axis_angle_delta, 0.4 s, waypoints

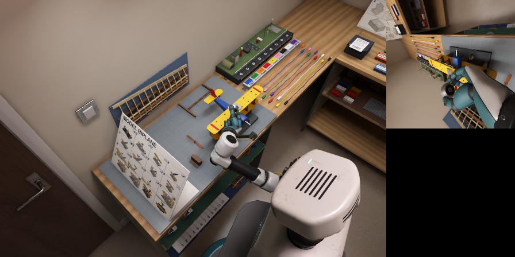R 349 -484 1113, 49 -85 19, -23 -33 -91, 35, tips 14 21 124, 24 70 126, 6 71 125, -10 43 56, -22 41 51. Base. Camera 105 239 2071, 31 -48 -82, -87 -49 -4

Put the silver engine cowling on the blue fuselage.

position: -4.6 -2.3 -5.5; rotation: -0.55 0.64 0.53 26.7; gripper: 2.1; thumb: 0.1 1.3 -0.2; index: -0.1 -0.7 -0.1; middle: 0.0 -0.6 -0.2; ring: 0.0 0.0 0.0; little: 0.0 0.0 0.0
base: 0.0 0.0 0.0
